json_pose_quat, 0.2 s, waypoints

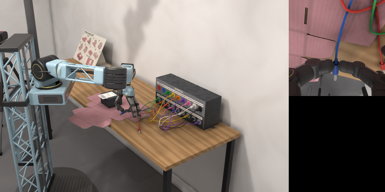R 502 98 59, -8 -28 -96, 87 -49 8, 6, tips 0 -17 158, 30 94 176, 0 12 161, -30 94 176. Base. Camera 611 -1929 1112, 1 91 -42, 100 -1 0
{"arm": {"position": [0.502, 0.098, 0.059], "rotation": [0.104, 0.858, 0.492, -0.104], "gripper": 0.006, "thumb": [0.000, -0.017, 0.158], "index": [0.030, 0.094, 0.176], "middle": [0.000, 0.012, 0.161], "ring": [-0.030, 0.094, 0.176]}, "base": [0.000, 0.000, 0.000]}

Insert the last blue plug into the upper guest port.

{"arm": {"position": [0.498, 0.115, 0.081], "rotation": [0.109, 0.827, 0.543, -0.099], "gripper": 0.000, "thumb": [0.000, -0.010, 0.155], "index": [0.030, 0.095, 0.176], "middle": [0.000, 0.003, 0.156], "ring": [-0.030, 0.095, 0.176]}}
